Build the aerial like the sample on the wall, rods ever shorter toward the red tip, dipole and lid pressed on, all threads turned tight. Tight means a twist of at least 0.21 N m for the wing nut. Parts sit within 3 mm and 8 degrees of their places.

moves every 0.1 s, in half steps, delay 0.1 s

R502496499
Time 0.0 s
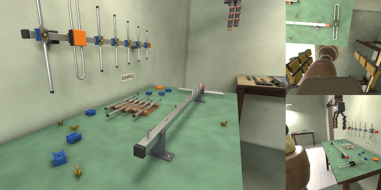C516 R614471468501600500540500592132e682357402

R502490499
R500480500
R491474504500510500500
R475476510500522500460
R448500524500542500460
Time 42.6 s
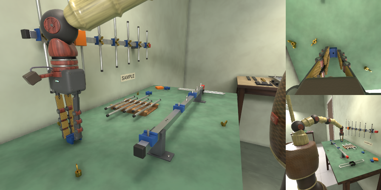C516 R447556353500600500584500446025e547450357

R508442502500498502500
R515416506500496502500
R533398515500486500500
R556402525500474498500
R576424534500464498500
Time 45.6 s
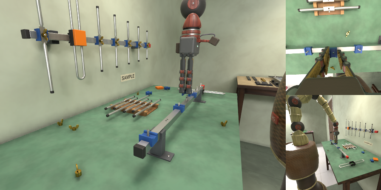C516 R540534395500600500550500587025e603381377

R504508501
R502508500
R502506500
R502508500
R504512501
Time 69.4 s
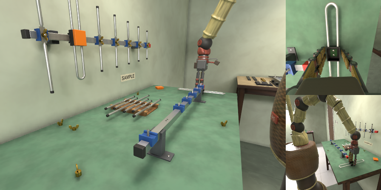C516 R588556487496600493549509587050e619403435

hold
hold
hold
hold
hold
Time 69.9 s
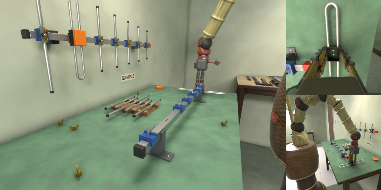C516 R588556487496600493549509587044e619403435

hold
R501488496
R501474496
R500444498
R501418496
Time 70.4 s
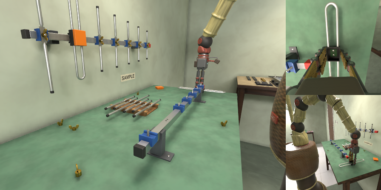C516 R588553487496600493549509587043e620401434

R498400491
R493398480
R480412456
R465436429
R449466402
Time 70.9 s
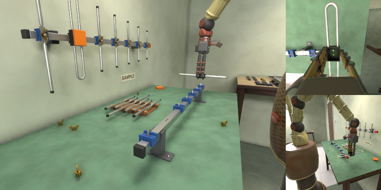C516 R585529481495600493549508587043e624387422

R441486386
R438496379
R441496377
R441498377
R439498377
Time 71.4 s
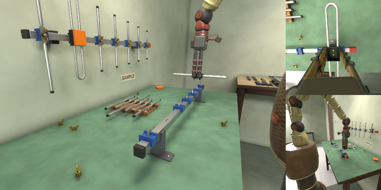C516 R569527451496600494549507587043e619379405

R436498378
R437498376
R437498376
R438496379
R438498379
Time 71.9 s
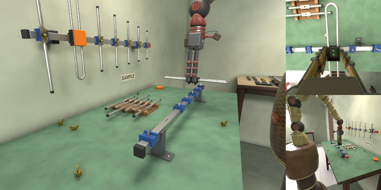C516 R552527419497600494549507587043e613377390

R438498379
R438498379
R438496379
R438498379
R438498381
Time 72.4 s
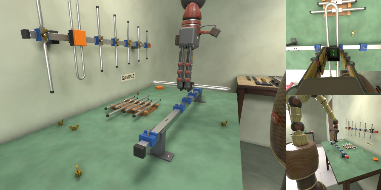C516 R535527387497600494549507587043e605377376

R438504381
R438510381
R444520389
R451528403
R466530431
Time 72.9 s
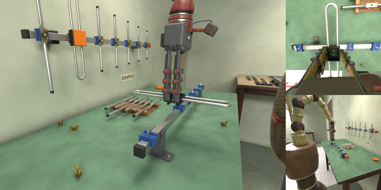C516 R519530356497600494549507587043e594382363

R479526460
R492516483
R499506498
hold
R502498500
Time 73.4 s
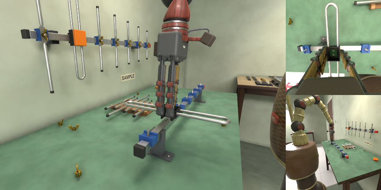C516 R515536349496600493549508587043e588387358

hold
hold
hold
hold
R503496503
R505496505
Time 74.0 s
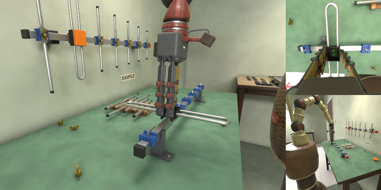C516 R515536348496600493549508587043e587387358

hold
hold
hold
R497496505
R493494511
R496494509
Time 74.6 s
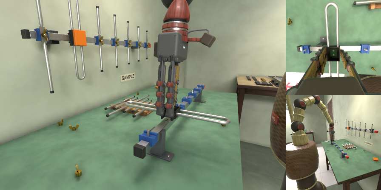C516 R515536349496600493549508587043e587388358

R501496504
hold
hold
hold
hold
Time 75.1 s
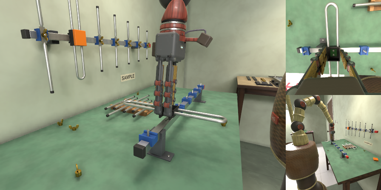C516 R514536350496600493549508587043e587388359

hold
R502498500502500499500
R502500500
R502504499502500499500
R502506500502500500500
R502506500
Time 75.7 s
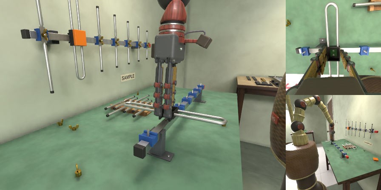C516 R514537350497600495549506587043e586389358

R504506501
R504508501
R504506501
R502504500
hold
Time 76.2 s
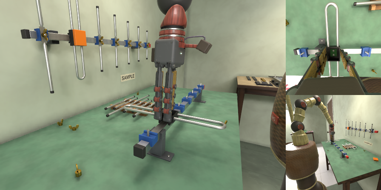C516 R514540350497600495549506587043e585390358

hold
R504496501
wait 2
R504500501
R506506501
R508512502
R510520502
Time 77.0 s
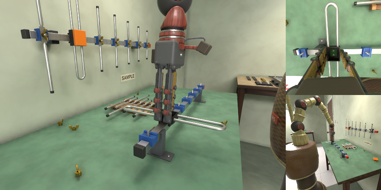C516 R514540350497600495549506587043e584390358

R512528503
R514534502
R514536502
hold
R514528502
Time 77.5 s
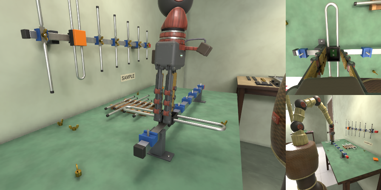C516 R514541350496600496549505587043e584391357

R512522503
R510512502
R506502501
R506496501
R504492501
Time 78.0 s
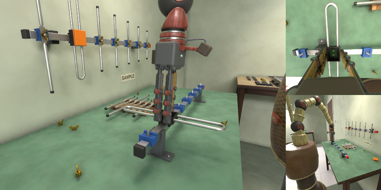C516 R514541350496600496549505587043e584391357

R504490501
hold
hold
R504494501500500500500
hold
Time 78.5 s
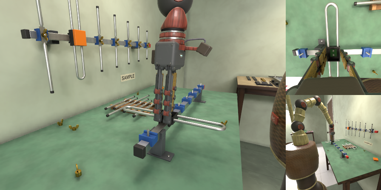C516 R514541350496600496549505587043e585390357

hold
hold
R504496501
hold
hold
hold
R502496500
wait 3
R502496500500500500511
hold
hold
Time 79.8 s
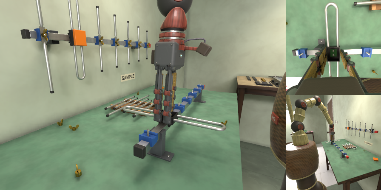C516 R514541350497600497549504587043e584391357

hold
hold
hold
R504496501500500502506
R504486501498500500500
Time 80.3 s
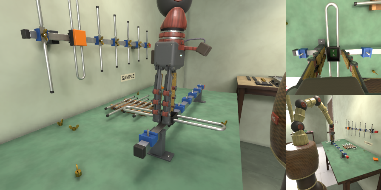C516 R514541350497600497549505587054e584391357

R503472503
R503444505498500500500
R504420507498502500500
R508400527500510500500
R511396552500520498500
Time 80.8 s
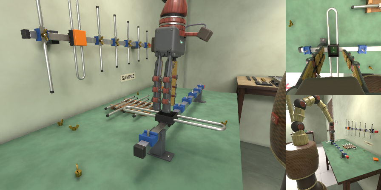C516 R514530351497600495550506587060e590385358

R513408588499530498500
R514430615499540498500
R516460632501548496500
R517482636501550496500
R519496637501550496500
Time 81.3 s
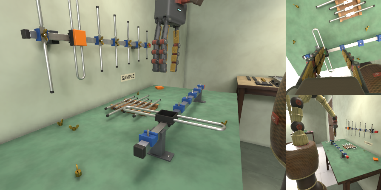C516 R517510374496600495573506568060e601375368

R519498637501550496500
R521498637501552496500
R520498639503552497500
R520498639503550497500
R520500639502550499500
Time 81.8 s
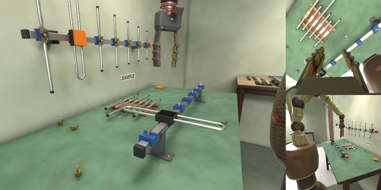C516 R521510410498600496596503528060e601376383

R518500639502550499500
R518500639502550499500
R519498637500550498500
R521500637502550499500
R520500639503552497500
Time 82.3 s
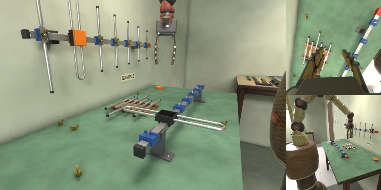C516 R525510446498600497599501483060e600382399

R519498637502552499500
R519498637502550499500
R519498637502550499500
R519500635502550499500
R517500634502550499500
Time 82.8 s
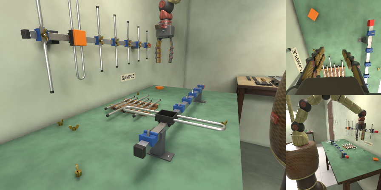C516 R530510483499600498580499440060e598392418

R517498634504550499500
R518498633504550499500
R518504622504546499500
R516514607502540500500
R510540573502528500500
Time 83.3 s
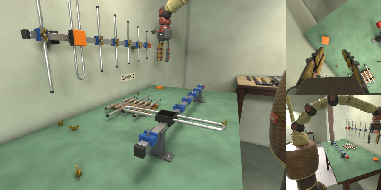C516 R534510518500600499546499411060e597411438

R506566541504516501500
R502584515504508499500
R501588502
R497592495502500500500
R492590492
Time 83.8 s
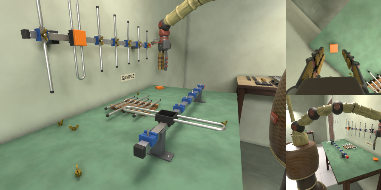C516 R535528530500600500533499405060e595428447

R478586488
R467580483
R475560485
R490536491
R500512498
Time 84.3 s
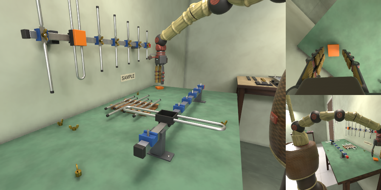C516 R530551527501600499533499406060e590443449

hold
hold
hold
hold
hold
R501494494
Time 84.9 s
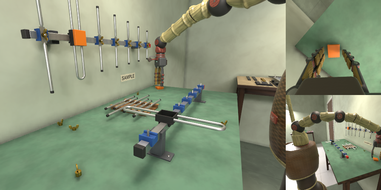C516 R529553527500600500533500406060e589444449

R502494492
hold
R501496494
hold
hold
R503500497
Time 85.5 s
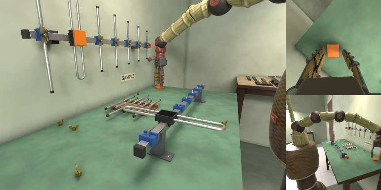C516 R529553527500600500533500406060e589444448

R505504497
R505514497
R505520497500500500474
R503518497
R500508498
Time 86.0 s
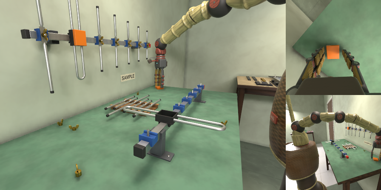C516 R530556527500600500533500406060e589446449

R501500496
hold
hold
hold
hold
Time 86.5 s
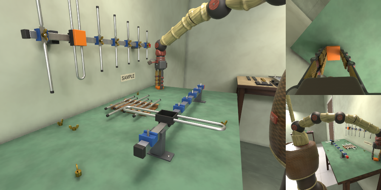C516 R530558527500600500533500406043e589447449

hold
hold
R503476497
R507452498
R519408505
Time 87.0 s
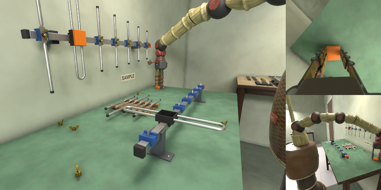C516 R530557527500600500533500406043e589446449

R533380507
R531370508
R522382502
R510396501
R503406497
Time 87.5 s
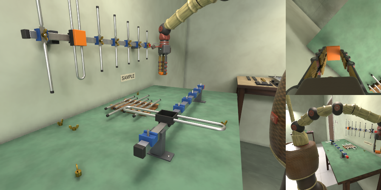C516 R536529529499600500533501406043e595427447

R501432490500498500500
R499458479500494500500
R496482450498484500500
R491490421500472500500
R489494392500462500500
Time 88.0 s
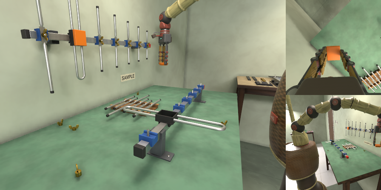C516 R535515524500600500538500407043e596416442

R487494373500454498500
R485494364500450500500
R485496364498450500500
R485498364498452500500
R485498364498452500500
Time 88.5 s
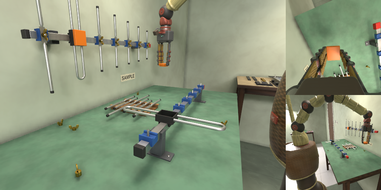C516 R531514492500600501572501431043e597397423

R485496364498452500500
R485496364498452500500
R485496364498450500500
R485496364498450500500
R483496364498452500500
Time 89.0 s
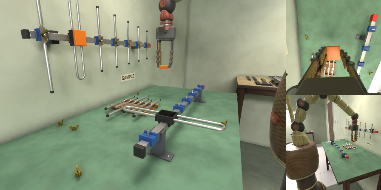C516 R527515456500600501595501469043e598385404

R485496364498452500500
R485496366498450500500
R485496366498450500500
R485498366498452500500
R485498366498452500500
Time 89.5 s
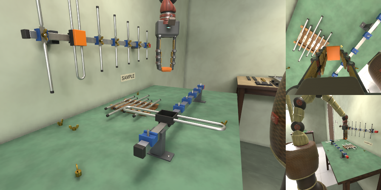C516 R523514420500600501599500515043e599379387

R484500368498450500500
R484504368498450500500
R484514368496450499500
R485524366496452501500
R484536368498452501500
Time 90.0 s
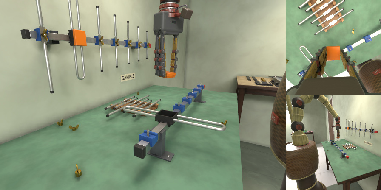C516 R518516385501600501582499557043e597378371

R484542370498452501500
R486544387498458500500
R488542408498466500500
R492536444498478501500
R497526472498490501500
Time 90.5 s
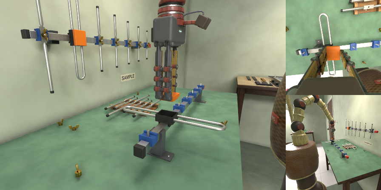C516 R515528353501600501553498584043e589384358

R502514492
R500504500
hold
hold
hold
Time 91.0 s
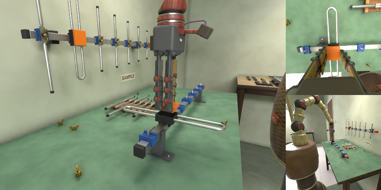C516 R514532349501600500550500587043e587387356

hold
hold
R503498505
hold
hold
R503496503
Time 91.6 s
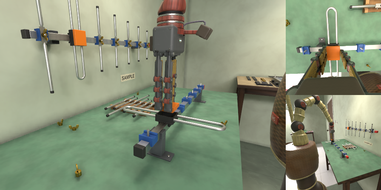C516 R514532350501600500550500587043e587387356

hold
hold
hold
R502498500
R502502500
R504506501
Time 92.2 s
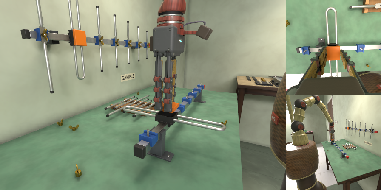C516 R514533350501600500550500587043e587387356

R504508501
R502508500
R502506500
R502504500
hold
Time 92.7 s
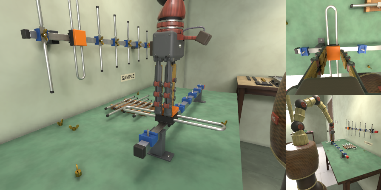C516 R514535350501600500550499587043e585388356

hold
R506500501
R508504502
R510510502500498500500
R512516503
